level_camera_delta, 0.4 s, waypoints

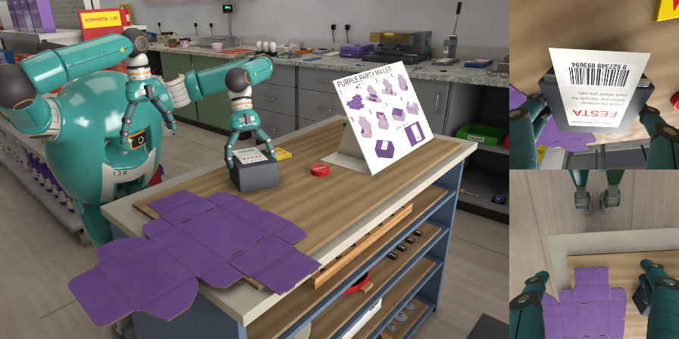R -308 323 1021, 0 100 0, 72 0 69, 126, tips 0 -75 146, 12 74 147, -12 74 147. L -31 433 1047, 12 93 -36, 95 0 32, 114, tips 0 67 146, 12 -64 147, -12 -64 147. Base. Camera 513, -2 41 91, 100 5 0

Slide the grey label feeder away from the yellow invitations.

R500500500 L512496491500500500485t500467503i500530502m500530502 B500500500
